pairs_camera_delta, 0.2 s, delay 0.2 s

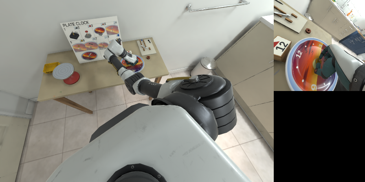R -40 -227 785, 0 42 91, 100 -3 2, 9, tips 18 30 107, 18 63 109, 7 45 62, -10 43 56, -22 42 51. Base. Head -35 65. Camera 1505, 0 -42 -91

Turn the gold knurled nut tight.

position x=+1 y=-1 z=+2 rotation rx=+0.2 ry=-17.4 rz=-37.2 grip=+9 thumb thumb_x=-1 thumb_y=-5 thumb_z=+0 index index_x=-1 index_y=+7 index_z=-1 middle middle_x=+0 middle_y=-2 middle_z=+7 ring ring_x=+0 ring_y=-2 ring_z=+6 little little_x=+1 little_y=-2 little_z=+5 | base forward=+0 left=+0 turn_left=+0.0 | head pan=+0.2 tilt=-0.1
